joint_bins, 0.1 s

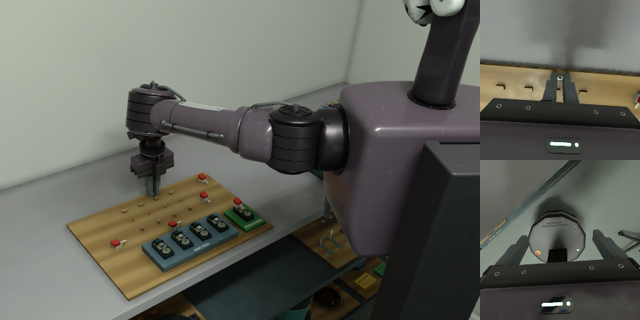R joints -4 2 -29 115 -1 -110 29, 369 -59 41, 0 0 -100, 0 -100 0, 110. L joints 80 57 -102 63 -68 4 -51, 516 464 21, 0 0 -100, 52 -85 0, 9. Torso joints 745. Base. Camera -682 472 888, 83 -17 -53, -15 -99 8

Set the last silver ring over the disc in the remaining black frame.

128 128 128 128 128 128 128 255 128 128 128 128 128 128 128 18 128 128 128 128
